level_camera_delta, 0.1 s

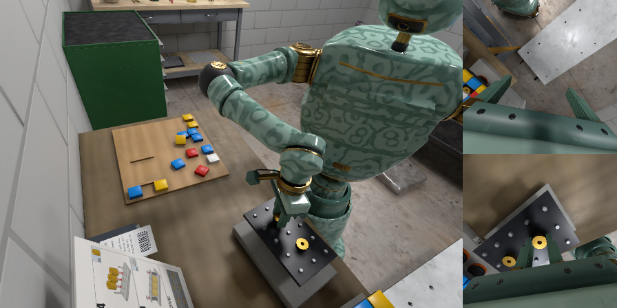R 157 506 343, 0 100 0, -17 0 98, 25. L 612 368 142, 0 100 0, 92 0 -40, 110. Base. Camera 625, 5 67 74, 100 -7 0

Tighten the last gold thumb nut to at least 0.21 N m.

R500501499500552500475 L500500500 B500500500
